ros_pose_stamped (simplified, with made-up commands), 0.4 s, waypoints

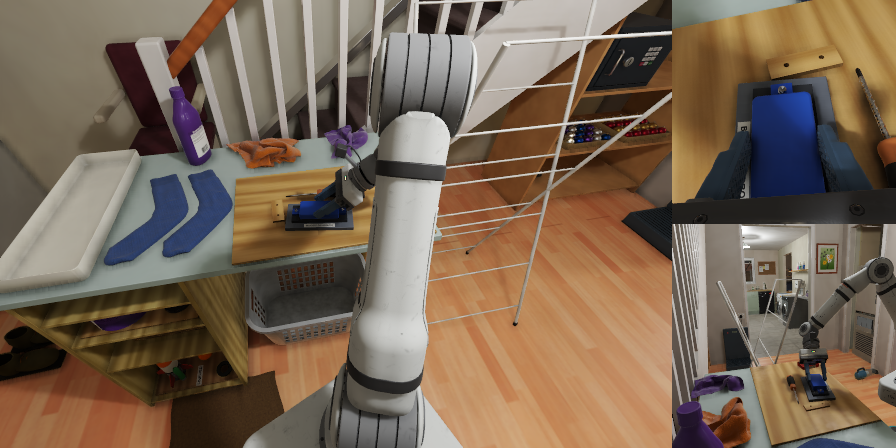R 513 -173 53, 40 65 -64, 85 -52 1, 52. Camera -7 106 568, 60 -38 -70, -53 -85 0
pose: {position: {x: 0.5132, y: -0.1727, z: 0.0531}, orientation: {x: -0.789, y: -0.447, z: -0.370, w: 0.201}}
gripper: {position: 0.0518}

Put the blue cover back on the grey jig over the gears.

pose: {position: {x: 0.5134, y: -0.1728, z: 0.0509}, orientation: {x: -0.791, y: -0.443, z: -0.367, w: 0.208}}
gripper: {position: 0.0628}
